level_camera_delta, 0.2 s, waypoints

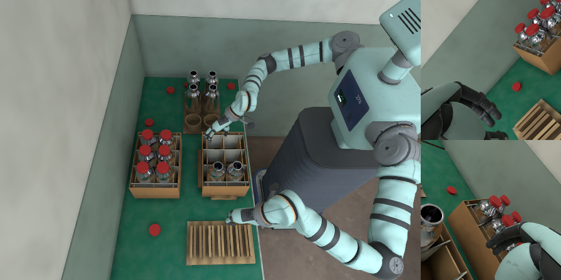R 81 837 555, -1 100 0, -94 -1 -34, 60, tips 12 3 105, 20 76 106, 5 76 105. L 132 774 195, 0 100 0, 100 0 3, 16, tips 12 -26 105, 20 -54 105, 5 -54 106. Base. Camera 1086, 5 84 54, 100 -6 0

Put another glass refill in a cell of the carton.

R498501551500508499501t500499500i500500500m500500500 L500500499500500500499t500500500i500500500m500500500 B500500500
